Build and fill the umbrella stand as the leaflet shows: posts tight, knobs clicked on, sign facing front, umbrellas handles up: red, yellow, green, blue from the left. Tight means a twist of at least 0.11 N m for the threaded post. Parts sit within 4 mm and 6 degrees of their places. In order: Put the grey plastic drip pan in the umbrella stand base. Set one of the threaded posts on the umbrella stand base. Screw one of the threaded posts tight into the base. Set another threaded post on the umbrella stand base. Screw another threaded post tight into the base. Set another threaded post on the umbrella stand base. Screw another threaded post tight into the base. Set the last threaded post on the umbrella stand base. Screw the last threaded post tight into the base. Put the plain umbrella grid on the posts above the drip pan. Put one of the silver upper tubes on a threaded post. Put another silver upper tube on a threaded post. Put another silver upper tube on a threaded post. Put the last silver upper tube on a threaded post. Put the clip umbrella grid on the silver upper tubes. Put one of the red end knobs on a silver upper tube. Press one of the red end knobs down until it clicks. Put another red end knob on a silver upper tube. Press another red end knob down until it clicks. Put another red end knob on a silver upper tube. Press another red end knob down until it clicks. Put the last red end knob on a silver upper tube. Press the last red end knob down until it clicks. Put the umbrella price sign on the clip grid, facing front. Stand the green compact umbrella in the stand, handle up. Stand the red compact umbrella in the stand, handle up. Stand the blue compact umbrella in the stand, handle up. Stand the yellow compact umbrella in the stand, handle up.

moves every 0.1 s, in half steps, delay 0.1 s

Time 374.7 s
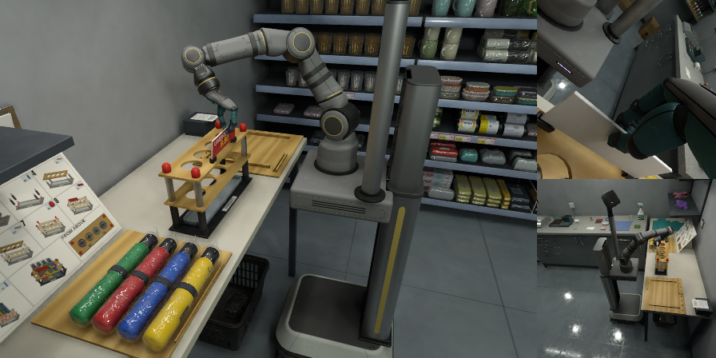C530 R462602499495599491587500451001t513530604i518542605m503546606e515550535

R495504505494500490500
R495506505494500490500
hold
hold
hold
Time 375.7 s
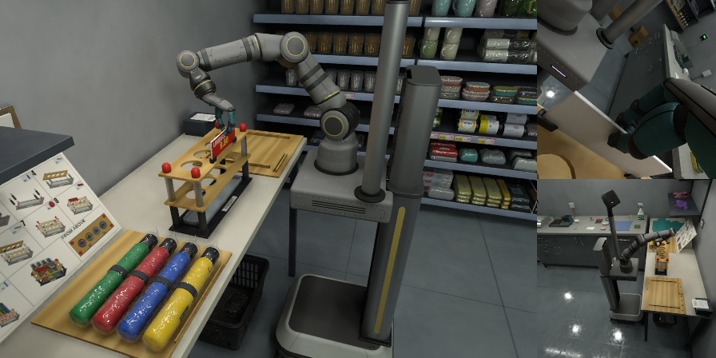C530 R461603500503599486587490452001t513530604i518542605m503546606e510553537

R495508503498500493500
R497506503
hold
hold
hold
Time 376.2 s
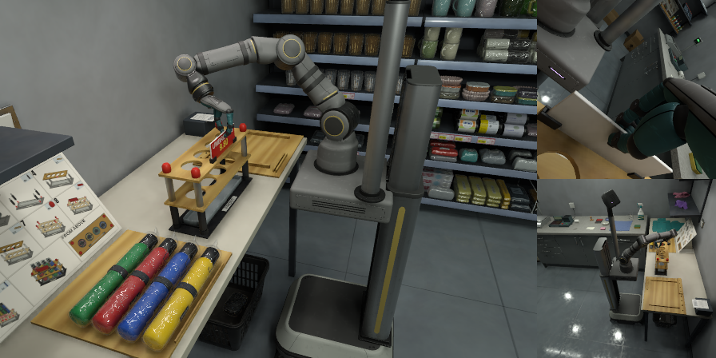C530 R460605500507599485587487452001t513530604i518542605m503546606e508555537

Rt502504499i499497499
Rt500501500i500499500m500499500
Rt500499500i500501500m500501500
Rt500498500i500502500m500502500
Rt500498500i500503500m500503500
Rt500498500i500504500m500504500
Rt500491500i501512499m500509500
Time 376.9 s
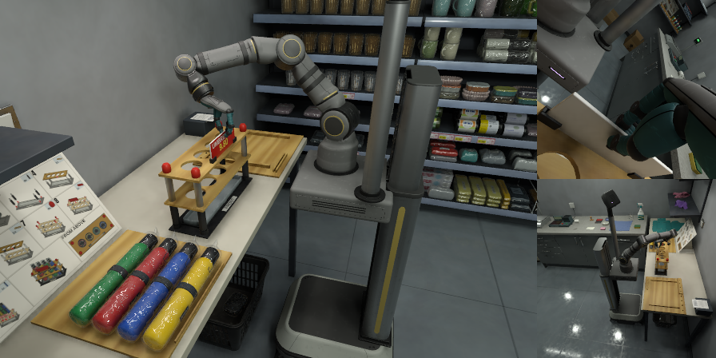C530 R460605500507599485587487452005t513527605i518542605m503548606e508556537

Rt500485499i501523498m500512499
Rt500488500i500520498m500512499
Rt500495500i499512500
hold
Rm500501500
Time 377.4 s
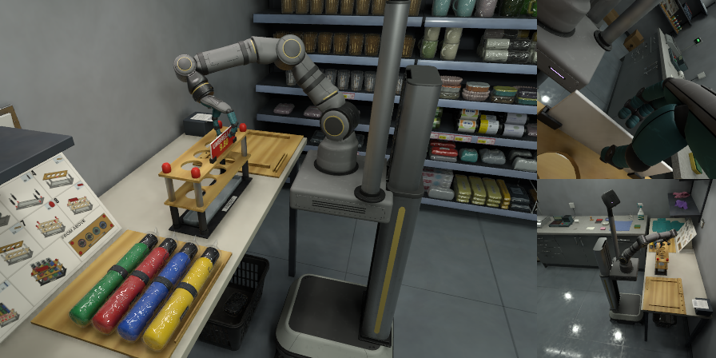C530 R460605500507599485587487452036t513515604i518563605m503562605e508556537

R502484501503502503500t500501500
R502456501510504509500
R502436499515518512500
R501432496518536511500
R499442496515554506500
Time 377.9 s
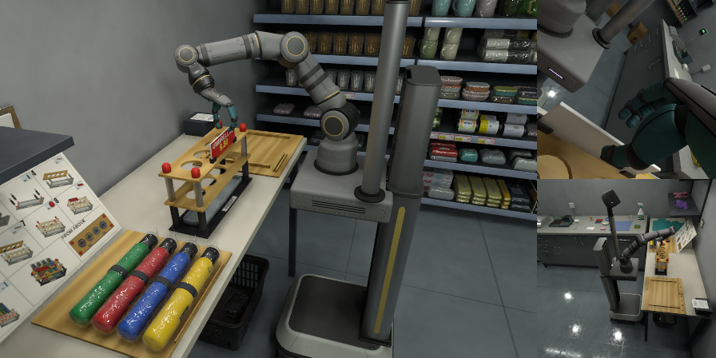C530 R460598500501600490584494447035t513516604i517563605m503563605e510553536

R497458495512562503500
R497470495506568500500
R497478497505570497500
R497484497503574497500
R495486495501578496500
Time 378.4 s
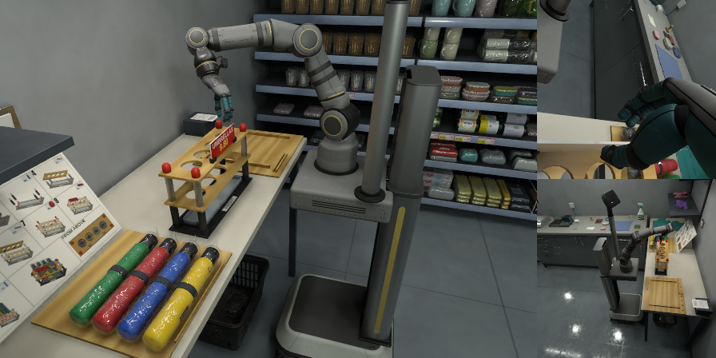C530 R460591499498600498553499415035t513516604i517563605m503563605e520547533

R495486495501584496500
R495488495501586498500
R495490495501586498500
R495492497500586500500
R495494497500586500500
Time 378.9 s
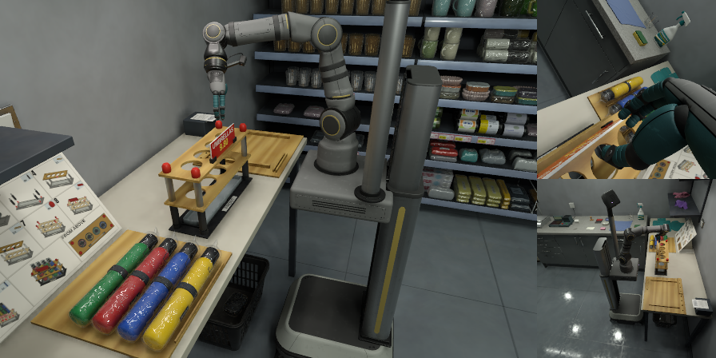C530 R459588498500600500496500400035t513516604i517563605m503563605e533541527

R495494497500586500500
R495496495500586500500
R493496494500588500500
R495496495499582502500
R495496497499572502500e550512437
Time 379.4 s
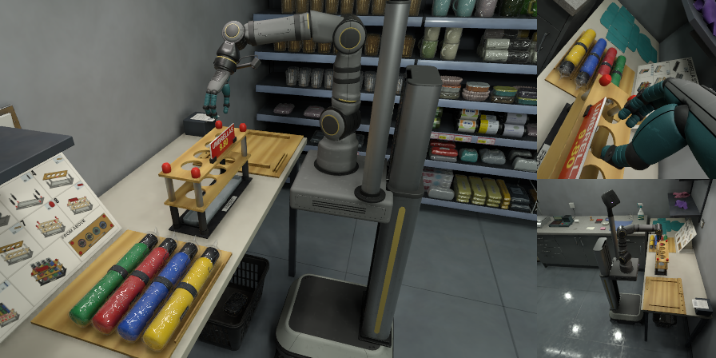C530 R458587496501600500439501421035t513516604i517563605m503563605e548539514

R496498499499554502500
hold
R498500501500514500500
hold
hold
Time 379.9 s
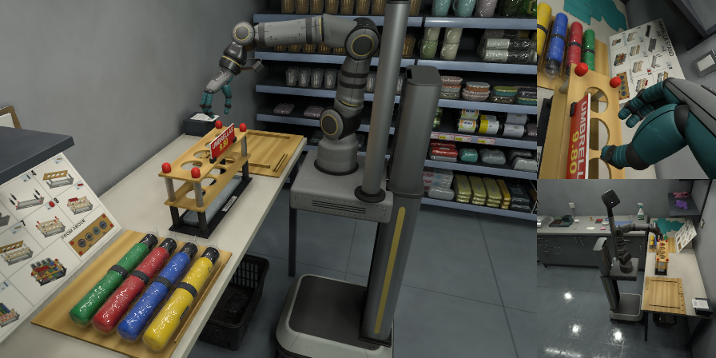C530 R457587496500600500419500442035t513516604i517563605m503563605e555541506

hold
hold
B500506500
B499515500
B497526500
B496536499
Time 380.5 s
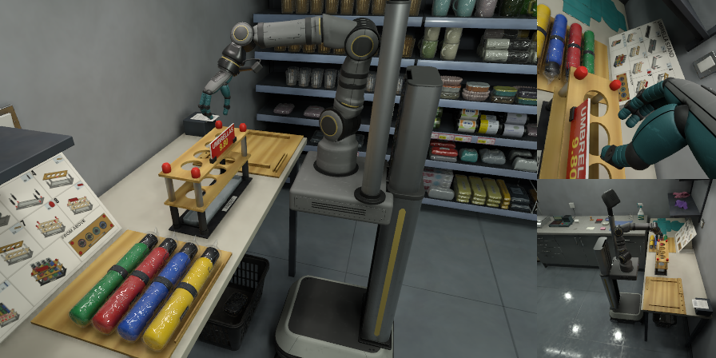C530 R456587492500600500419500442035t513516604i517563605m503563605e554541503

B495545498
B494553498
B494559499
B494563499
B493566498
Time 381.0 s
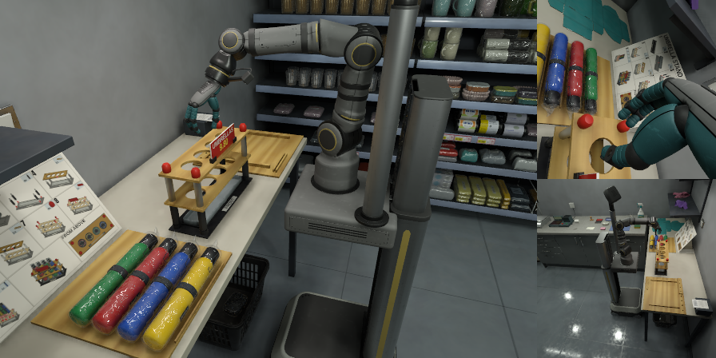C530 R451587465500600500418500442035t513516604i517563605m503563605e549541478

B493567498
B493565498
B493562498
B494558498
B495552499
